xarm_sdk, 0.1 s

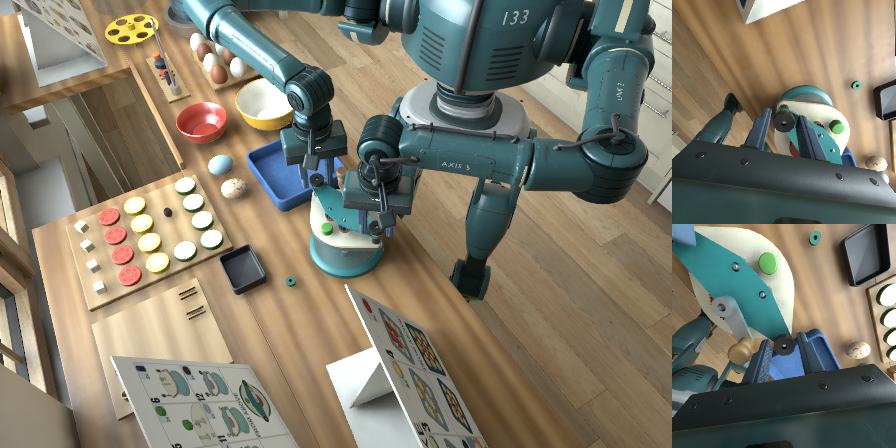R 349 -206 150, 0 0 -100, 58 -81 0, 36. L 416 -61 150, 0 1 -100, 23 -97 -1, 36. Base. Camera 921 92 869, -54 -25 -80, -38 92 -3
right.set_servo_cartesian([348.7, -206.3, 150.2, 179.8, 0.2, 35.6])
right.set_gripper_position(277)
left.set_servo_cartesian([415.6, -60.5, 149.7, -179.7, 0.0, 13.2])
left.set_gripper_position(276)
base.move(0.0, 0.0, 0.0)

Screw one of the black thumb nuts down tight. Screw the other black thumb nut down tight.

right.set_servo_cartesian([348.8, -206.3, 151.1, 179.8, 0.2, 24.1])
right.set_gripper_position(184)
left.set_servo_cartesian([415.6, -60.5, 149.7, -179.7, 0.0, 1.7])
left.set_gripper_position(183)
